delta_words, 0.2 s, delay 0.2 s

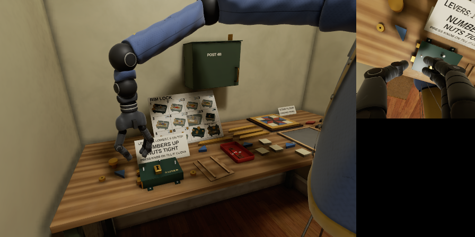R -184 355 609, 0 100 0, 85 -1 53, 35, tips 0 -29 176, 15 28 178, -15 28 178. Base. Camera 484, -2 34 94, 100 5 0

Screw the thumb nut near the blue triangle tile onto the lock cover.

R left 119 down 5 away 1 ccw 24 close 1t500500500i500500500m500499500 B500500500
